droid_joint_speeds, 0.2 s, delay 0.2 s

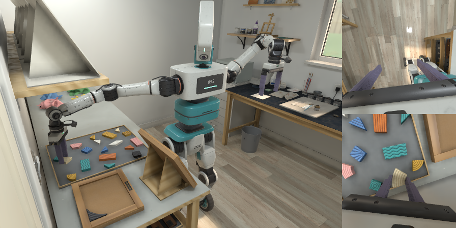R joints 98 124 -106 42 -86 80 -142, -82 -806 85, 0 0 -100, 87 -50 0, 47. L joints -12 130 38 114 -46 91 -138, 339 280 382, 0 0 -100, 0 -100 0, 128. Torso joints 397. Base. Camera 1080 -902 804, -76 51 -41, 56 83 1

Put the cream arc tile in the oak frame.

[-0.08, -0.07, 0.02, 0.52, -0.03, -0.03, 2.00, 0.71, 0.01, 0.00, 0.01, -0.01, 0.01, 0.02, -0.01, 0.00, -0.007, 0.000, 0.000, 0.00]
